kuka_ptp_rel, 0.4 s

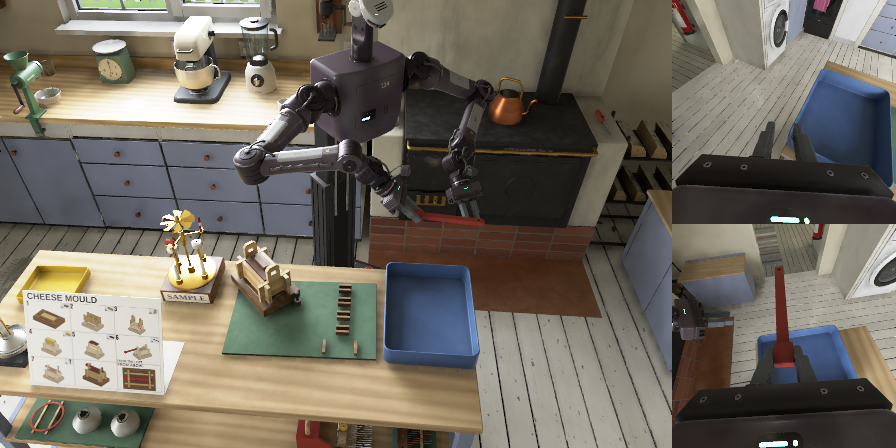R joints 58 67 -54 124 -54 -11 -89, 522 -117 389, 52 49 -70, 70 -72 1, 27. L joints 37 59 -72 120 -6 -47 -106, 527 145 239, 75 -23 -62, -30 -95 0, 26. Torso joints 889. Base. Camera 1377 -995 1409, -62 43 -66, 58 82 -2

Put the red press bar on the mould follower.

R: PTP_REL {A1 0.18, A2 -0.72, A3 -0.20, A4 -1.40, A5 -0.13, A6 0.30, A7 -0.67}
R: GRIP(0.0)
L: PTP_REL {A1 0.34, A2 -0.76, A3 0.24, A4 -1.10, A5 -1.00, A6 0.31, A7 0.47}
SET_base({forward -23.7, left -15.2, turn_left -12.15})
